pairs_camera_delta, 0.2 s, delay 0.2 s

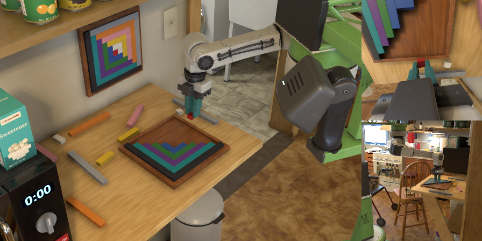R 39 -30 1475, -4 83 56, -79 -37 49, 19. Base. Camera 1921, 0 -80 -60

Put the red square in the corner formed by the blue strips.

position x=-22 y=+18 z=-30 rotation rx=-0.3 ry=-26.2 rz=-14.3 grip=-19 | base forward=+0 left=+0 turn_left=+0.0
